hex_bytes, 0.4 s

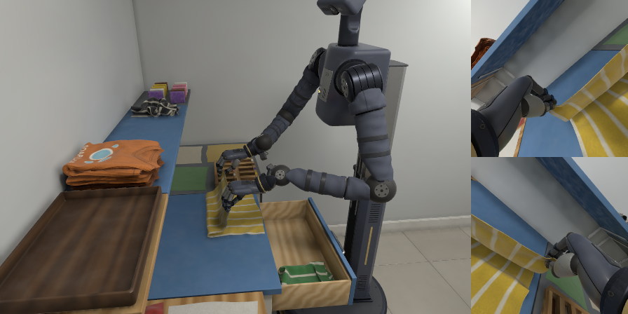R -69 635 1248, -46 89 -4, -87 -46 -18, 0, tips 14 47 122, 17 57 125, 4 54 124, -13 50 122, -27 52 109. L -40 635 996, -47 88 -4, 88 47 -4, 0, tips 13 -46 124, 22 -52 126, 4 -51 126, -13 -47 121, -27 -49 109. Base. Camera 1556, -1 41 91, 100 2 0

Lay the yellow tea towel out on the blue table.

83B54D8286AD7D186EFFF80080080080080080080080080080080080080080080085CAD480C9517D2780FFF800800800800800800800800800800800800800800800800800800
